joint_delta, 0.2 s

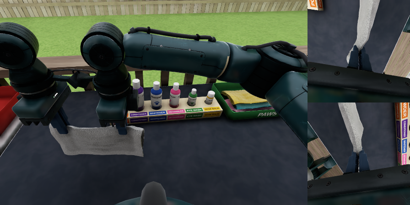R joints 92 2 -80 97 93 -100 7, 351 78 185, 1 0 -100, 100 -1 1, 4. L joints 102 61 -90 126 101 -95 -25, 354 230 184, -1 1 -100, -100 1 1, 4. Torso joints 351. Base. Head 0 42. Camera 113 0 486, 74 0 -67, 0 -100 0

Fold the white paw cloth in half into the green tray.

R500500500500500500502499 L500501500501500500500499 B506466489 E499501
